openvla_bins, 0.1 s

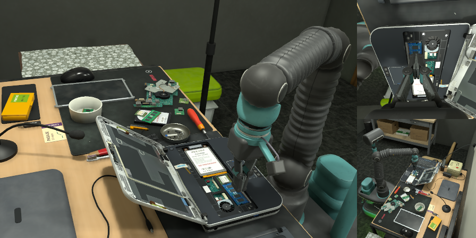R 128 136 770, -9 84 54, -93 13 -36, 0. Camera 575, 8 -84 -53

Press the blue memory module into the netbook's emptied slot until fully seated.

128 128 128 128 128 128 0
